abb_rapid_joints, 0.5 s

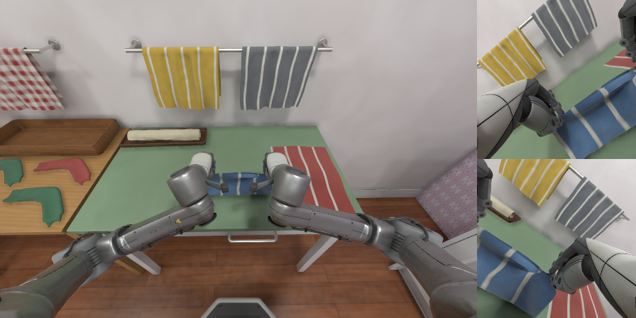R joints 32 37 -60 131 -7 -94 74, 555 -108 918, 31 0 -95, 95 -1 31, 0, tips 18 47 132, 25 62 136, 6 63 134, -12 57 132. L joints 27 30 -53 130 -10 -94 63, 555 104 917, 31 0 -95, -95 1 -31, 0, tips 18 -46 132, 26 -60 135, 6 -60 134, -11 -56 132. Torso joints 727. Base. Head 0 46. Camera 135 0 1427, 70 0 -72, 0 -100 0
T_ROB_R: MoveAbsJ [32.4,36.7,-60.0,131.5,-6.7,-94.5,74.0], vmax, fine, tool0;
T_ROB_R: g_MoveTo 0.0;
T_ROB_R: Set_thumb [18.1,47.1,132.5];
T_ROB_R: Set_index [25.1,62.3,135.9];
T_ROB_R: Set_middle [6.1,62.7,134.4];
T_ROB_R: Set_ring [-11.6,57.1,131.6];
T_ROB_L: MoveAbsJ [26.6,29.7,-52.9,130.2,-10.3,-94.1,63.3], vmax, fine, tool0;
T_ROB_L: g_MoveTo 0.0;
T_ROB_L: Set_thumb [18.0,-46.1,132.2];
T_ROB_L: Set_index [25.6,-60.2,134.9];
T_ROB_L: Set_middle [6.0,-59.9,134.3];
T_ROB_L: Set_ring [-11.1,-55.7,131.7];
Set_torso [726.9];
Set_base [0.0,0.0,0.0];
Set_head [0.0,45.8];

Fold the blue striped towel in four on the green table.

T_ROB_R: MoveAbsJ [23.6,37.0,-67.8,131.0,-23.0,-90.0,78.1], vmax, fine, tool0;
T_ROB_R: Set_thumb [19.0,60.5,127.3];
T_ROB_R: Set_index [22.7,49.0,130.8];
T_ROB_R: Set_middle [5.9,58.4,132.5];
T_ROB_R: Set_ring [-11.6,57.1,131.7];
T_ROB_L: MoveAbsJ [17.0,31.4,-60.5,129.8,-25.5,-86.9,68.3], vmax, fine, tool0;
T_ROB_L: Set_thumb [19.0,-59.2,126.2];
T_ROB_L: Set_index [23.5,-50.2,130.9];
T_ROB_L: Set_middle [5.9,-56.1,132.5];
T_ROB_L: Set_ring [-11.1,-55.6,131.7];
